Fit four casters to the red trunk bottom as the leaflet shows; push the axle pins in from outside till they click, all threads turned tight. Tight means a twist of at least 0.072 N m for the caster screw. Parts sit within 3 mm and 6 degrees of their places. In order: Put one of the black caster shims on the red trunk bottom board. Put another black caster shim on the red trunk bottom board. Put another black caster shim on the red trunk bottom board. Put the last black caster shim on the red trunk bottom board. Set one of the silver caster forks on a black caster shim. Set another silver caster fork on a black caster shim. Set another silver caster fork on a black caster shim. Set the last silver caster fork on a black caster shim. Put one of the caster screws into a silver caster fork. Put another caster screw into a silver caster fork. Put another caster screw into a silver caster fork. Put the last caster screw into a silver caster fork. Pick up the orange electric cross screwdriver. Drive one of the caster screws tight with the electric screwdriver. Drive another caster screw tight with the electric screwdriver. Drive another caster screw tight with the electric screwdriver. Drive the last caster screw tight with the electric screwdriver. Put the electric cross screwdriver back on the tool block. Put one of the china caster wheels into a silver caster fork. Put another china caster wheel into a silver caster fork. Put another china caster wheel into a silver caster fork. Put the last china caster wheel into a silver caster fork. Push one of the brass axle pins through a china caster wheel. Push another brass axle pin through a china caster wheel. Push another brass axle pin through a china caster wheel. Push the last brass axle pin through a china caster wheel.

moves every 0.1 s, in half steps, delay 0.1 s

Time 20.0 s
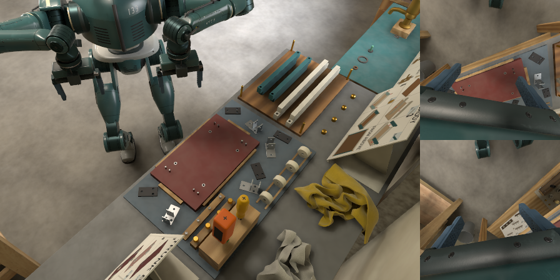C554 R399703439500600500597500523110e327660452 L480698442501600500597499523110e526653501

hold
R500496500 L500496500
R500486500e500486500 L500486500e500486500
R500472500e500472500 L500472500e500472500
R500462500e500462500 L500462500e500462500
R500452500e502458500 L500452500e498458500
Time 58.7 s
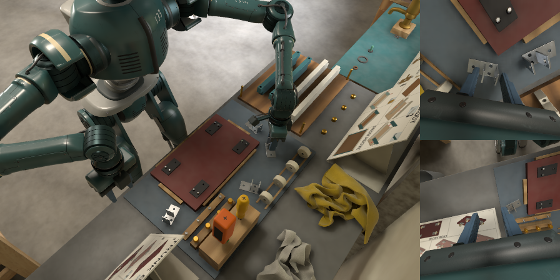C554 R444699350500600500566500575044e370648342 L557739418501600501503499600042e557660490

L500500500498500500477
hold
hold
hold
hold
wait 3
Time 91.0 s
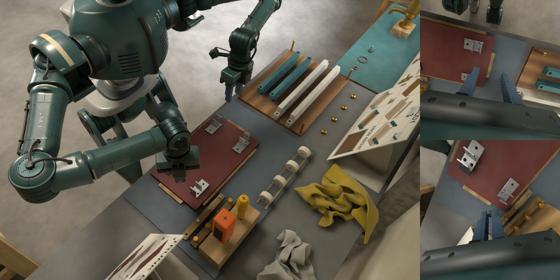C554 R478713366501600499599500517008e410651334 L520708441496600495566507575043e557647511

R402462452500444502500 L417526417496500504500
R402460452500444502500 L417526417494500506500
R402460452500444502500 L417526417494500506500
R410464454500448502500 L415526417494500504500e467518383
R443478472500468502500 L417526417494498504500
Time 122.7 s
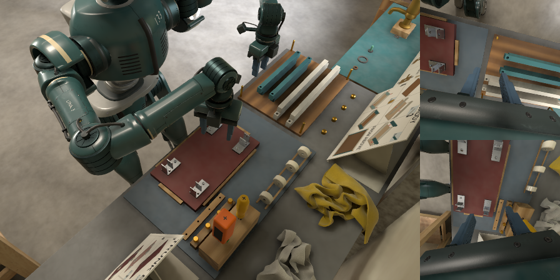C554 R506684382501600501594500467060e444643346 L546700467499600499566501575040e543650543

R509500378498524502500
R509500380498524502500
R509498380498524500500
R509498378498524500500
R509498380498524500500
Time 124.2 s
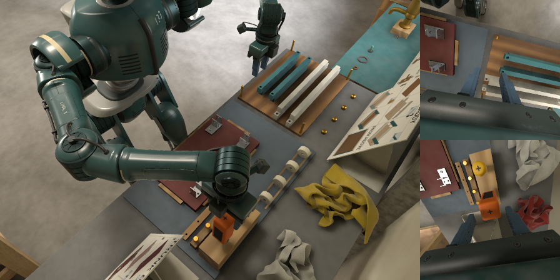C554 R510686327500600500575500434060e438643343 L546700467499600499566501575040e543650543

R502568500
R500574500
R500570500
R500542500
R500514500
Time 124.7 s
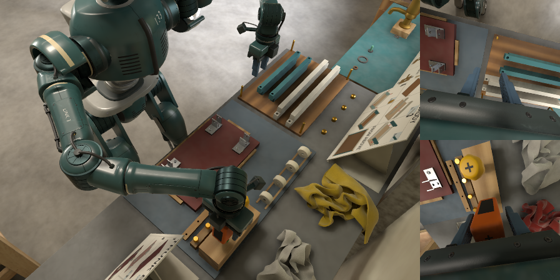C554 R510703326500600500575500434060e437651342 L546700467499600499566501575040e543650543

hold
R500498502500500500470
hold
hold
R500500500
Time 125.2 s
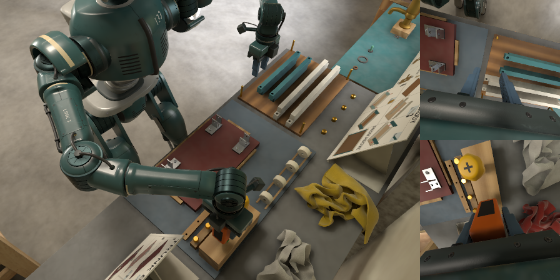C554 R510704327500600500575500433043e437652342 L546700467499600499566501575040e543650543

hold
hold
R502500498498500498500
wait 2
R502464498
R502426498
R502406498
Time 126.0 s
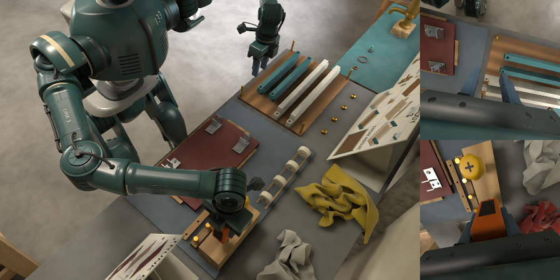C554 R510701327499600500575501433042e437651342 L546700467499600499566501575040e543650543

R500414506
R488448544
R475482587
R468498605
R468500607e478496491
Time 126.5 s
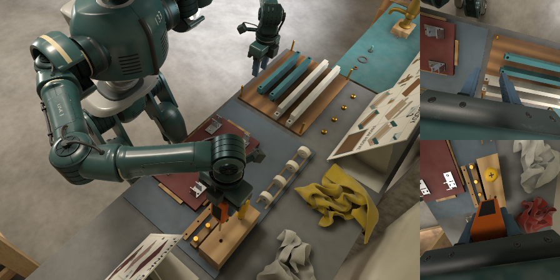C554 R508685336501600499575499434042e434644341 L546700467499600499566501575040e543650543

R468500607502500502500
R468502609
R470504609
R472510601
R481530567
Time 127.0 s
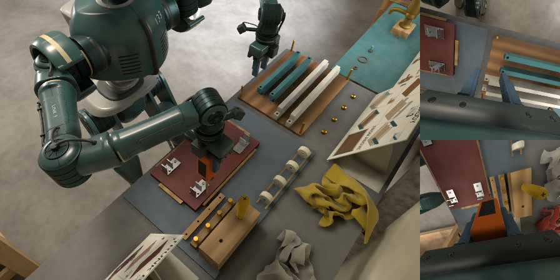C554 R499686365500600499575499434042e431644339 L546700467499600499566501575040e543649543

R491546532
R498534510
hold
R500498502
hold
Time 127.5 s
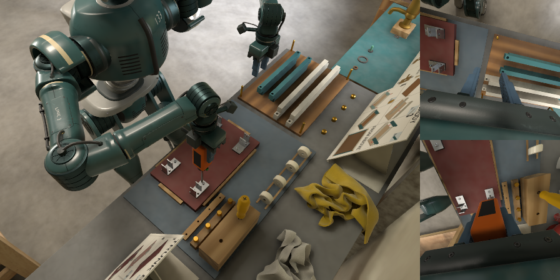C554 R497693375500600500575500433042e432647340 L546700467499600499566501575040e543649543

R500500502
R504508506
R508514512
R508514510
R502512504
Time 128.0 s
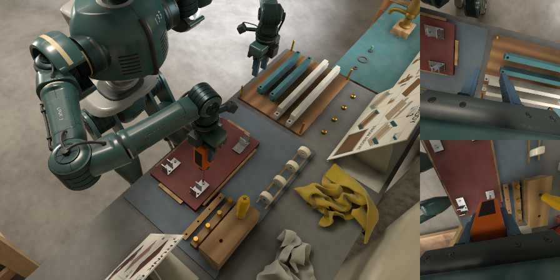C554 R498695377500600500575500434042e433648340 L546700467499600499566501575040e543649543

R500514500
R500516500
R500512500
R500514500
hold
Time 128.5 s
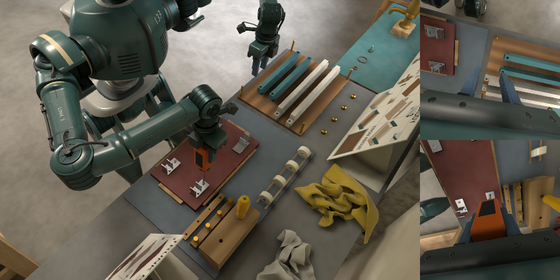C554 R498697377500600499575499434042e434649340 L546700467499600499566501575040e543649543

hold
hold
R500516500
hold
hold
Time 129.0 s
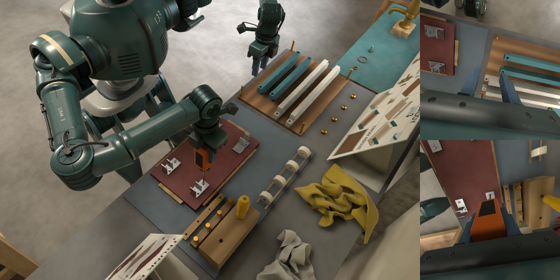C554 R498697377500600499575500434042e434649340 L546700467499600499566501575040e543649543

hold
R498516500
hold
hold
R500516498
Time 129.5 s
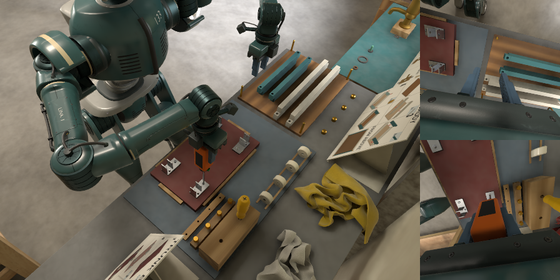C554 R498698377500600499575499434042e434649340 L546700467499600499566501575040e543649543

hold
R500516500
hold
R500516500
hold
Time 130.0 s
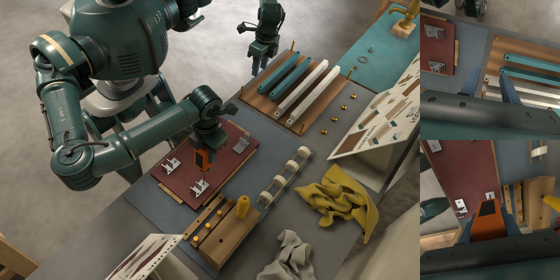C554 R498698377500600499575499434042e434650340 L546700467499600499566501575040e543649543

hold
R500516500
hold
hold
R498516500
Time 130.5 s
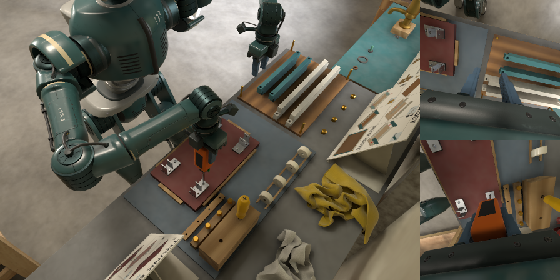C554 R498698377500600499575500434042e434650340 L546700467499600499566501575040e543649543

hold
hold
hold
hold
hold
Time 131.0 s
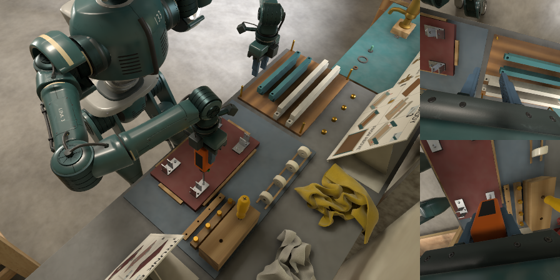C554 R498698377500600499575499434042e434650340 L546700467499600499566501575040e543649543

R500514498
hold
hold
hold
hold
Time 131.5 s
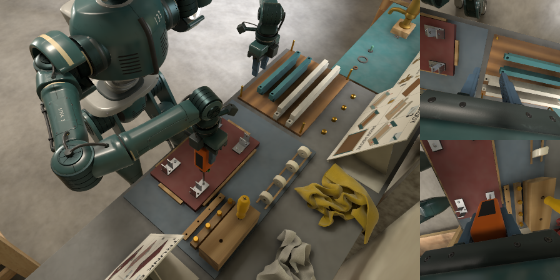C554 R498698377500600500576500435042e434650340 L546700467499600499566501575040e543649543

hold
hold
hold
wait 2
R500512498500502500500
R500506500500496500500
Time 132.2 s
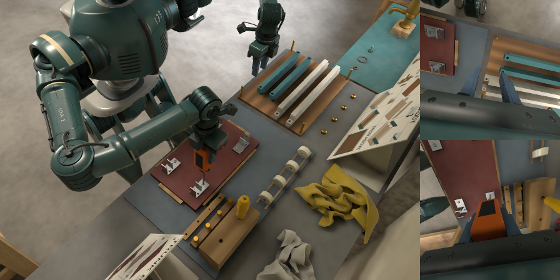C554 R498698377500600499576500435042e434650340 L546700467499600499566501575040e543649543

R500498500500492500500
R498490500500492500500
R498482500
R500476500
R506474504
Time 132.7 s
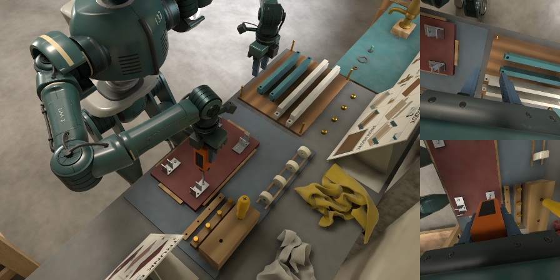C554 R498697377500600500579500439042e434649340 L546700467499600499566501575040e543649543

R529482531500502500500
R552490560500504500500
R563494575500504500500
R563496575500504498500
R563496573500504498500
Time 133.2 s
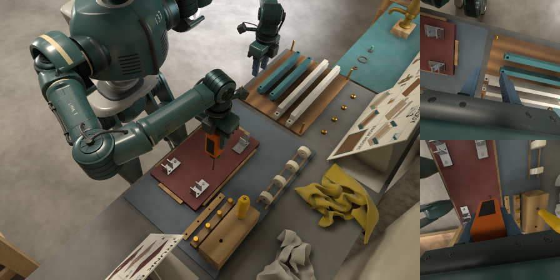C554 R508693388499600500578500437042e446647347 L546700467499600499566501575040e543649543

R563496573502504498500
R563496575502504498500
R559496568500504498500
R536496541
R511498514
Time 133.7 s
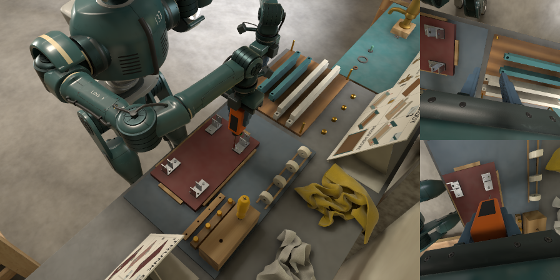C554 R525692407500600500575500434042e464645364 L546700467499600499566501575040e543649543

hold
hold
R504510504
R506520508
R504520506
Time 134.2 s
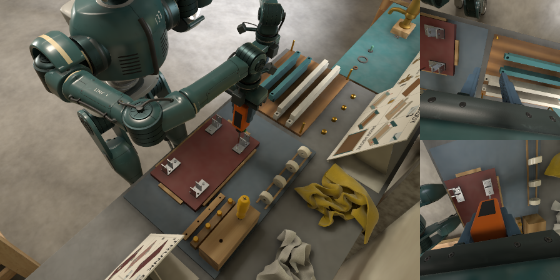C554 R527693409501600500575499434042e466646366 L546700467499600499566501575040e543649543

R502516502
R500514500
R500514500
R500514500
hold
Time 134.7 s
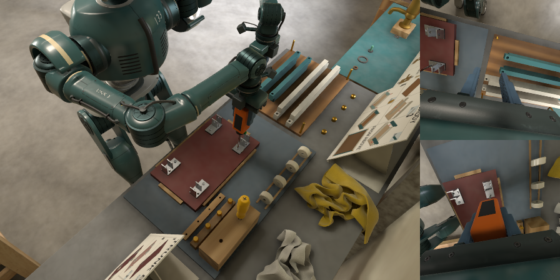C554 R527697410501600500575499434042e467648366 L546700467499600499566501575040e543649543

hold
hold
R500516498
hold
hold
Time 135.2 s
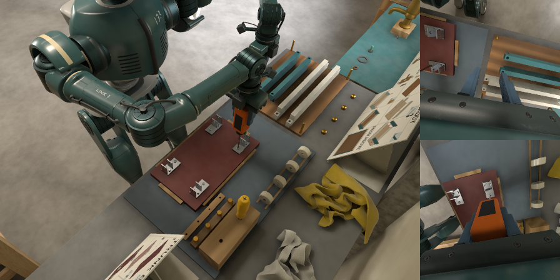C554 R527697410501600500575499434042e467648367 L546700467499600499566501575040e543649543

hold
R500516500
hold
hold
R500516498
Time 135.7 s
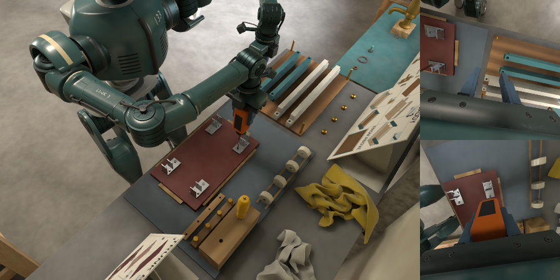C554 R527698410501600500575499434042e467648367 L546700467500600499566501575040e543649543

hold
hold
hold
R500516498
hold
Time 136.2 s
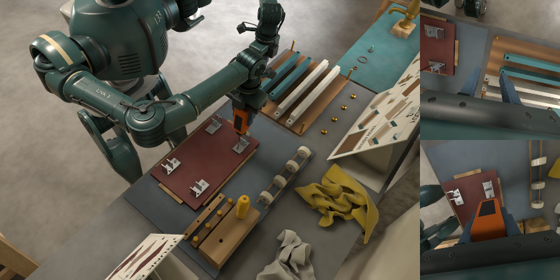C554 R527698410501600500575499434042e467648366 L546700467500600499566501575040e543649543

R500516500
hold
hold
R500516498
hold
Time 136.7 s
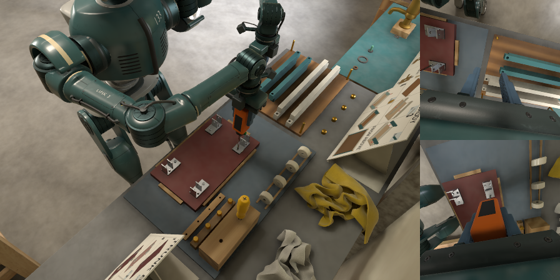C554 R527698410501600500575499434042e467648367 L546700467500600499566501575040e543649543

hold
hold
hold
hold
hold
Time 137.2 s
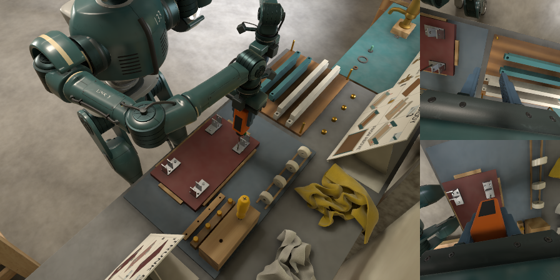C554 R527698410501600500575499434042e467648366 L546700467499600499566501575040e543649543

hold
hold
hold
R500514498
hold
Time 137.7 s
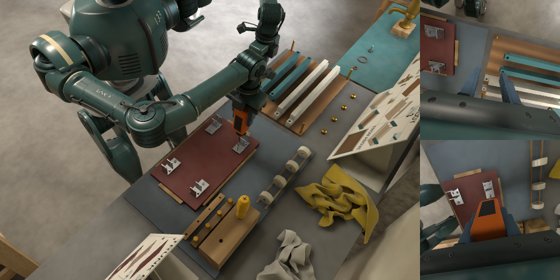C554 R527698410501600500576499435042e467648366 L546700467499600499566501575040e543649543

hold
hold
hold
R500514498
hold
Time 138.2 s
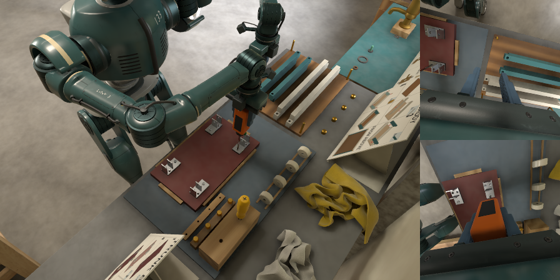C554 R527698410501600500577499436042e467648367 L546700467499600499566501575040e543649543

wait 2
R500512498500504500500
R500506498500498500500
R500498498500492500500
R500490498500492500500
R500484500 L500500500
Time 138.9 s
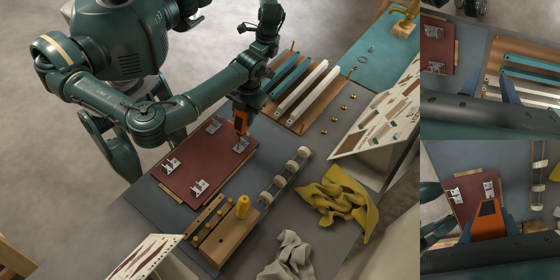C554 R527698410501600500579500438042e467648366 L546700467499600499566501575040e543649543

R500476500
R494474504
R469480525500502500500
R440490548500506500500
R426494557500506500500
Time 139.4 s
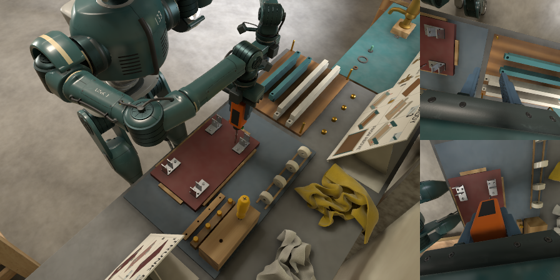C554 R523693414501600500578499438042e466646366 L546700467499600499566501575040e543649543

R426494557500506502500
R426496557502506502500
R430496555
R457496532500502500500
R486498511
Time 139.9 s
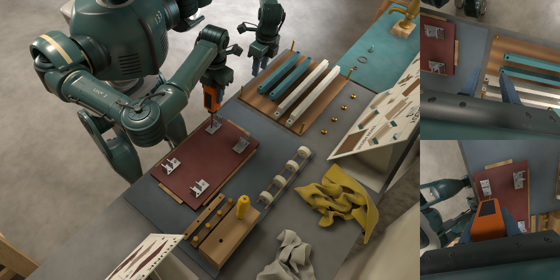C554 R504692429501600500576499434042e465645365 L546700467499600499566501575040e543649543

hold
hold
R504510504
R508520508
R506520508
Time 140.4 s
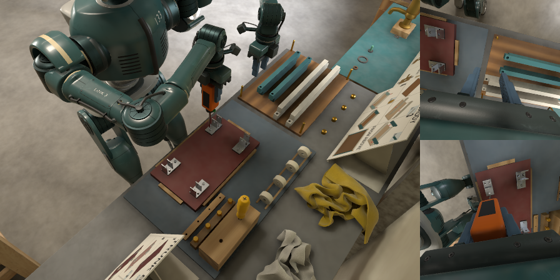C554 R504694430501600500575499434042e466645365 L546700467499600499566501575040e543649543

R502516504
R500514500
R500514498
R500512500
hold
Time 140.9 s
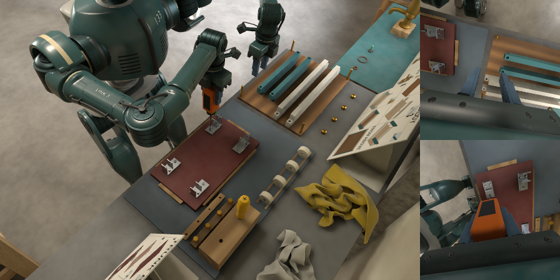C554 R504698431501600500575499434042e467647366 L546700467500600499566501575040e543649543

R502514500
hold
hold
hold
R500514498
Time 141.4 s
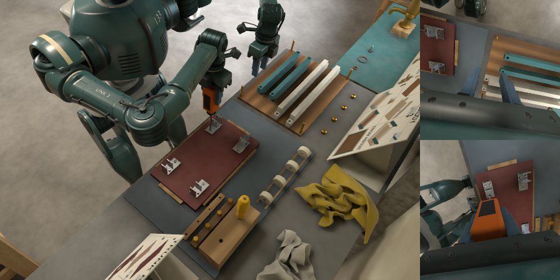C554 R504698431501600500575499434042e467647367 L546700467499600499566501575040e543649543

hold
R500516500
hold
hold
hold
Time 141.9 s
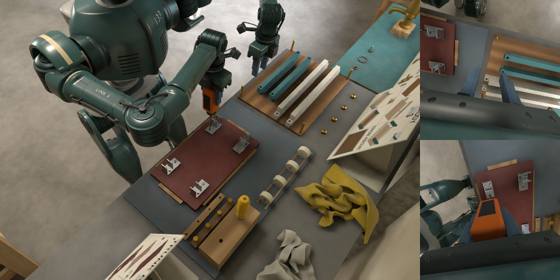C554 R504698431501600500575499434042e467647366 L546700467500600499566501575040e543649543

hold
hold
hold
R500516498
hold
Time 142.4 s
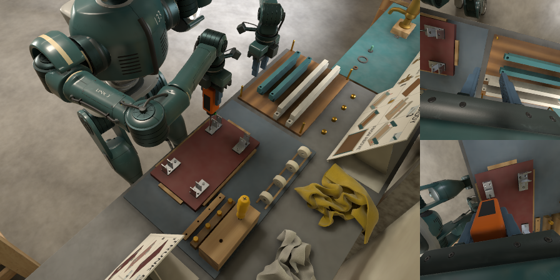C554 R504698431501600500575499434042e467647366 L546700467499600499566501575040e543649543

hold
hold
hold
R502516500
hold
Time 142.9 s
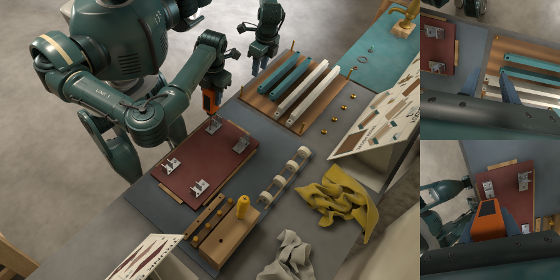C554 R504698431501600500575499434042e467648366 L546700467500600499566501575040e543649543

hold
hold
hold
hold
hold
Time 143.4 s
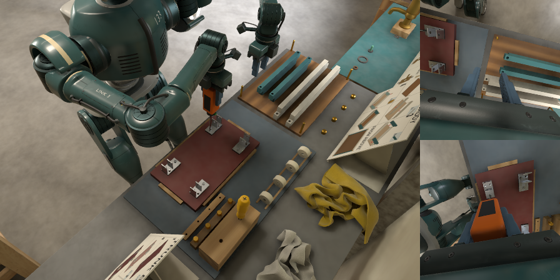C554 R504699431500600500576499435042e467648366 L546700467499600499566501575040e543649543

hold
hold
hold
hold
hold
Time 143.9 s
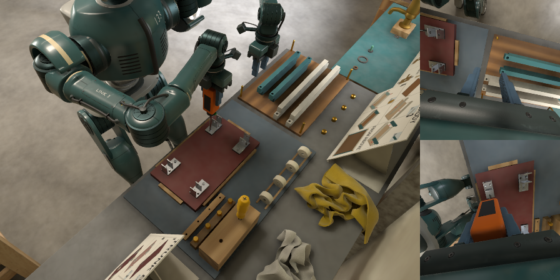C554 R504699431501600500576499435042e467648367 L546700467499600499566501575040e543649543

hold
R500514498502504500500
hold
hold
R500516500
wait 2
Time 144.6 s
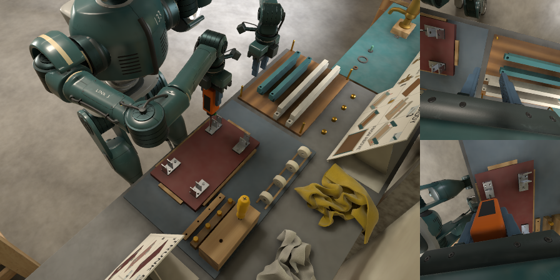C554 R504699431501600500576499434042e467648366 L546700467500600499566501575040e543649543

hold
hold
hold
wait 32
R500508500500494500500
R500500500500488500500
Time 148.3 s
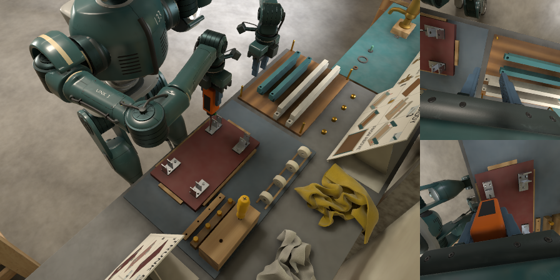C554 R504699431501600500576499434042e467648366 L546700467500600499566501575040e543649543

R500492498
R500484498
R500476500
R498474500
R496482496500506500500
